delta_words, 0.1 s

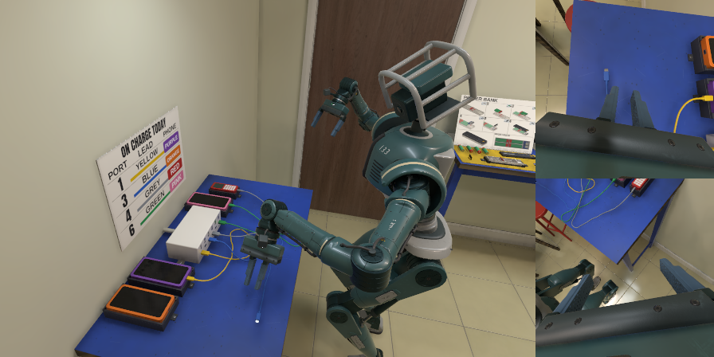R 261 524 1281, -46 82 -34, -60 0 80, 110. L -16 710 599, -25 81 -53, -91 -1 42, 22. Base. Camera 782, 2 52 85, 100 -4 0

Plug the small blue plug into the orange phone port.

L right 13 down 12 near 20 ccw 9
